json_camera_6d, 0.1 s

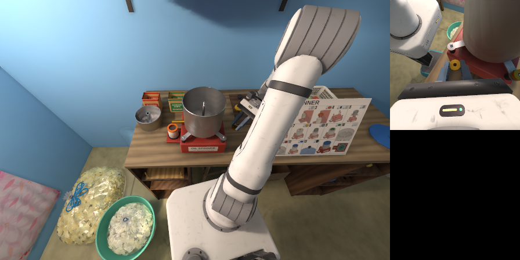R 195 -19 677, -60 73 32, -54 -67 51, 25. Base. Camera 689, 0 -60 -80
{"arm": {"position": [0.195, -0.019, 0.677], "rotation": [-0.588, -0.130, -0.798, -0.543, -0.668, 0.509], "gripper": 0.025}, "base": [0.000, 0.000, 0.000]}

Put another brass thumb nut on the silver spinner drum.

{"arm": {"position": [0.179, -0.004, 0.656], "rotation": [-0.635, -0.203, -0.746, -0.413, -0.726, 0.549], "gripper": 0.020}, "base": [0.000, 0.000, 0.000]}
